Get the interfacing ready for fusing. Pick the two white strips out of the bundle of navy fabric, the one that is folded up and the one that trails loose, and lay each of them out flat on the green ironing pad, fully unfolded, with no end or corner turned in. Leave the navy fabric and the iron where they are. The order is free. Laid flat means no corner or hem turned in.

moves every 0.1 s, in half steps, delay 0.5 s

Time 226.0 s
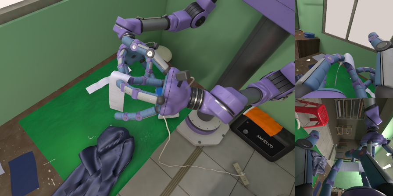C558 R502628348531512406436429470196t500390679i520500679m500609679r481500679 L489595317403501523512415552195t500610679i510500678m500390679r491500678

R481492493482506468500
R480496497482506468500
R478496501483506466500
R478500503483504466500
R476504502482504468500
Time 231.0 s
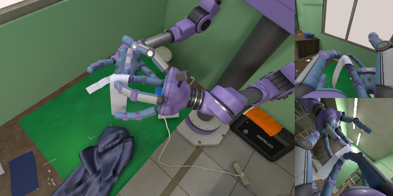C558 R489610335501455411402483507196t500390679i510500678m500609679r490500678 L489595317403500523512415552195t500610679i524500679m500390679r485500679

R456490510523512489500 L551510482479498488500
R448488509528514487500 L543512481473498486500
R445486510531516486500 L538510482471496485500
R445488510531516486500 L536510483471496485500
R446492508529516485500 L533510484470496483500
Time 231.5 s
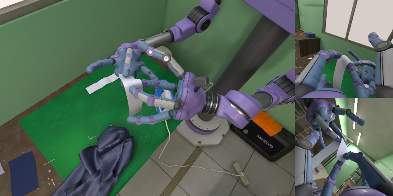C558 R488609335500456410402484508196t500390679i510500678m500609679r490500678 L501596314403501523511416553195t500610679i525500679m500390679r485500679

R445494504529516485500 L531510484470496483500
R447498504531516486500 L527508489475498487500
R448504502531516486500 L520508490482498491500
R449506501531516486500 L511504493489498494500
R448510496531516486500
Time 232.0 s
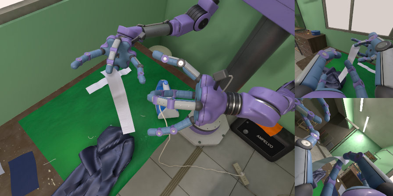C558 R474608337486480403402492516196t500390679i510500678m500609679r490500678 L513600310403518518500430571195t500610679i525500679m500390679r485500679

R449510494531516486500
R451512495531516486500 L500500500
R450512497531516486500
R450512497531516486500
R449512494531516484500
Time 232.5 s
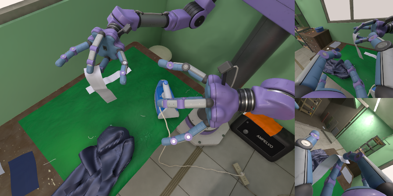C558 R460609338472509405404499528196t500390679i509500678m500609679r490500678 L519602306405531510491445583195t500610679i525500679m500390679r485500679

R449514494531516484500
R449512494531516486500
R451512495528514487500
R460510494526512488500
R470508495520510490500
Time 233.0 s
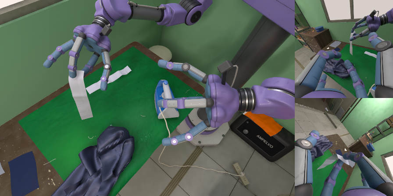C558 R446613337462538415409502541196t500390679i509500678m500609679r490500678 L519602306406531510491446583195t500610679i525500679m500390679r485500679

R484504496513506494500
hold
hold
hold
hold
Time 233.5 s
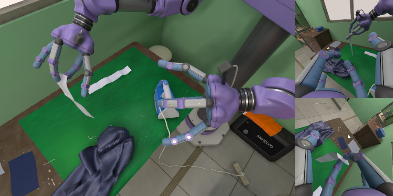C558 R433617336459562433415501553196t500390679i509500678m500609679r490500678 L519602306406531510491446583195t500610679i525500679m500390679r485500679

hold
hold
hold
hold
hold
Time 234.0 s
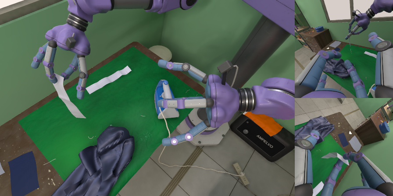C558 R431618336459567438417500555196t500390679i509500678m500609679r490500678 L519602306406531510491446583195t500610679i525500679m500390679r485500679

hold
hold
hold
R505504491500510500500
R509510482500522500500
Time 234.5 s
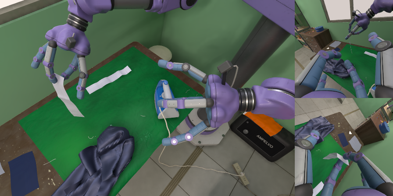C558 R431618336459567438417500555196t500390679i509500678m500609679r490500678 L519602306406531510491446583195t500610679i525500679m500390679r485500679

R515518471500530500500
R516520468500536500500
R517522466502538501500
R515518465501538503500
R513516469499532502500
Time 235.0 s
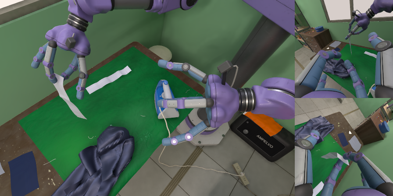C558 R431618335458567439418500557196t500390679i509500678m500609679r490500678 L519602306406531510491446583195t500610679i525500679m500390679r485500679

R513512477499526502500
R507506488
hold
R500500500500502500500
hold
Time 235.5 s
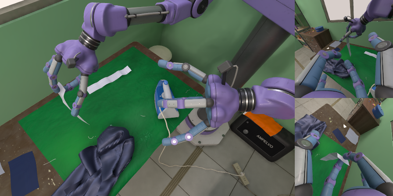C558 R434623328441567455439500579196t500390679i509500678m500609679r490500678 L519602306406531510491446583195t500610679i525500679m500390679r485500679

hold
hold
hold
hold
hold
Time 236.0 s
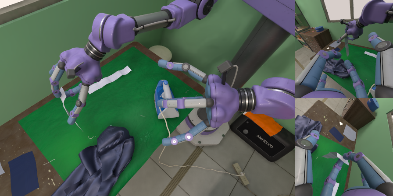C558 R435624325436567462449500586196t500390679i509500678m500609679r490500678 L519602306406531510491446583195t500610679i525500679m500390679r485500679

hold
R507514509500498500500
R515530516
R523544523500498500500
R525544524500496500500
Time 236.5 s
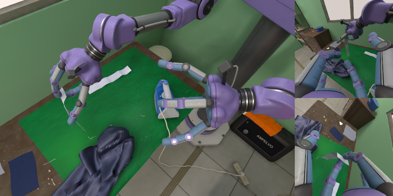C558 R436624325436567462449500586196t500390679i509500678m500609679r490500678 L519602306406531510491446583195t500610679i525500679m500390679r485500679

R528548527
R527550531500496500500
R530554534502496501500
R531554537502494501500
R533556539501494498500
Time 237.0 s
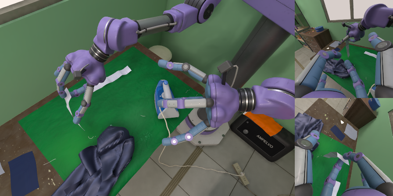C558 R438629328436567461448500586196t500390679i509500678m500609679r490500678 L519602306406531510491446583195t500610679i525500679m500390679r485500679

R532558541501494498500
R531558543503492499500
R532558541502492501500
R531558543502492501500
R531558543503492499500
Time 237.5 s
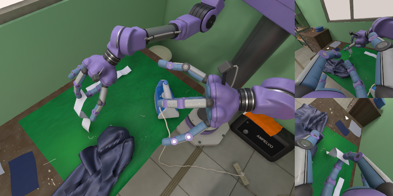C558 R446643336438567459445499583196t500390679i509500678m500609679r490500678 L519602306406531510491445583195t500610679i525500679m500390679r485500679

R531556543501494498500
R532554541500494500500
R532554541502494501500
R528550540503494499500
R527546537503494499500
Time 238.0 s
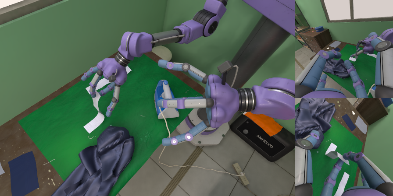C558 R455658347441568456439498579196t500390679i509500678m500609679r490500678 L519602306406531510491445583195t500610679i525500679m500390679r485500679

R527542537502494501500
R528542536501494498500
R526540535501494498500
R524536534
R524534532502496501500
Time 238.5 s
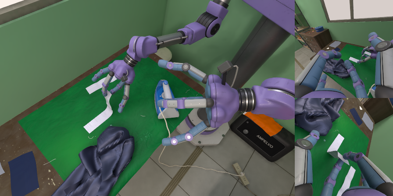C558 R463672358444569454435498576196t500390679i509500678m500609679r490500678 L519602306406531510491445583195t500610679i525500679m500390679r485500679

R525532530
R523532532503496499500
R523534532501496498500
R523532532501496498500
R522528527500496500500
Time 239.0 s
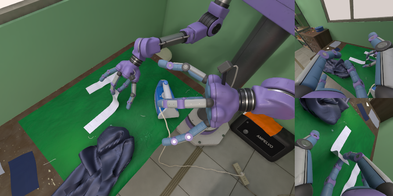C558 R470683368447569452431497572196t500390679i509500678m500609679r490500678 L519602306406531510491446583195t500610679i525500679m500390679r485500679

R517524523502496501500
R510516514
hold
hold
hold
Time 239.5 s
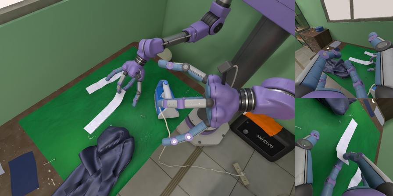C558 R476691376449570451428497570196t500390679i509500678m500609679r490500678 L519602306406531510491446583195t500610679i525500679m500390679r485500679

Ri507500501r493500501
hold
Rr493500501
Ri507500501r493500501
Ri507500500
Ri507500500
Ri507500500
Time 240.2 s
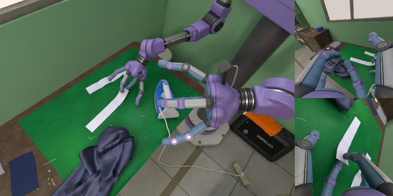C558 R479695379449571450427496568196t500390679i510500678m500609679r490500678 L519602306406531510491446583195t500610679i525500679m500390679r485500679

hold
hold
hold
R510500512
R520500526
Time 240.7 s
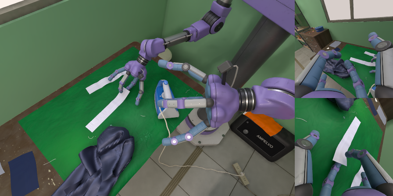C558 R479695379449571450427496568196t500390679i520500678m500609679r480500679 L519602306406531510491446583195t500610679i525500679m500390679r485500679

R528500536
R529498538
R529486538501500498500
R527470537501500496500
R517448530502498494500
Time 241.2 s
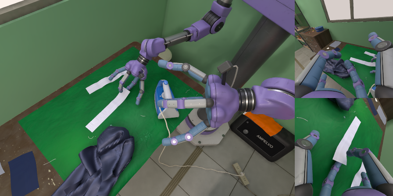C558 R480695381450571451427496568196t500390679i525500678m500609679r480500679 L519602306406531510491446583195t500610679i525500679m500390679r485500679

R508432520505498493500
R503422514505498491500
R502420513505498491500
R501420515505498491500
R502424513505498493500
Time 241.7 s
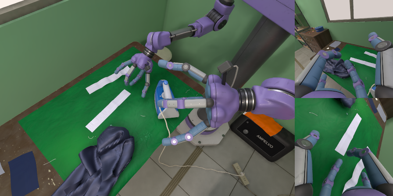C558 R488690391451572451427497569196t500390679i525500678m500609679r480500679 L519602306406531510491445583195t500610679i525500679m500390679r485500679

R501438509503498492500
R500454506502498494500
R499474504
hold
hold
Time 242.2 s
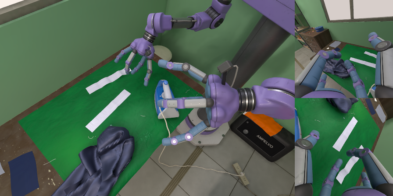C558 R489670395456577453426499567196t500390679i525500678m500609679r480500679 L519602306406531510491446583195t500610679i525500679m500390679r485500679

hold
hold
hold
hold
hold
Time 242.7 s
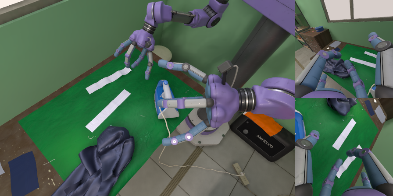C558 R489662396459579454425500566196t500390679i525500678m500609679r480500679 L519602306406531510491446583195t500610679i525500679m500390679r485500679

hold
hold
hold
hold
hold
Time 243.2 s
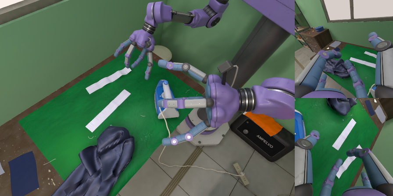C558 R489662396459579454425500566196t500390679i525500678m500609679r480500679 L519602306406531510491446583195t500610679i525500679m500390679r485500679

hold
hold
hold
hold
hold
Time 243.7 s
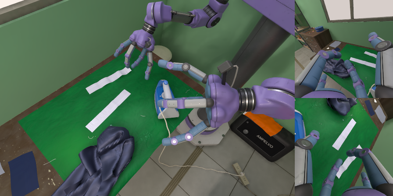C558 R489662396459579454425500566196t500390679i525500678m500609679r480500679 L519602306406531510491446583195t500610679i525500679m500390679r485500679

done
